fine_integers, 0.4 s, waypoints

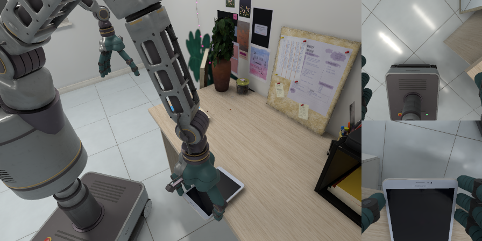R -4 -779 33, 0 1 -100, 54 84 1, 134, tips 0 -84 232, 37 77 234, 0 78 234, -37 78 235. L 646 -90 215, 0 0 -100, 0 -100 0, 202, tips 0 120 232, 37 -117 234, 0 -117 234, -37 -117 234. Camera -424 -939 747, 73 33 -60, 31 -94 -13
-351,-77922,3280,-8908,-30116,-100,13389,0,-8449,23197,3685,7714,23434,0,7770,23437,-3685,7788,23455,64613,-8964,21515,-31393,-8,30,20170,0,11956,23180,3685,-11692,23447,0,-11692,23447,-3685,-11692,23447

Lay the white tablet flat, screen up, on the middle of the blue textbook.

-377,-78058,4009,-8919,-30143,-91,11860,0,-6141,23197,3685,6510,23439,0,6367,23437,-3685,6388,23450,64624,-8975,21500,-31408,-7,14,20170,0,11956,23180,3685,-11692,23447,0,-11692,23447,-3685,-11692,23447
